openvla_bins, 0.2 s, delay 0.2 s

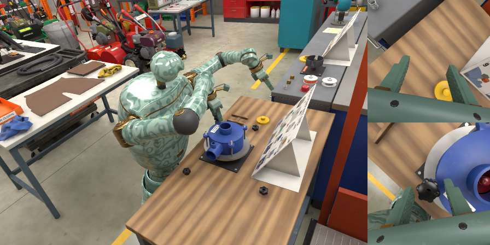R 161 -29 1245, 36 71 61, 39 48 -78, 48. L 465 -203 1401, 65 63 43, 0 56 -83, 60. Base. Camera 1717, -13 -81 -57

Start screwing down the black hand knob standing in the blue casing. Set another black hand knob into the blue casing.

137 126 97 132 138 117 112 103 146 103 108 119 131 129 128 128 128
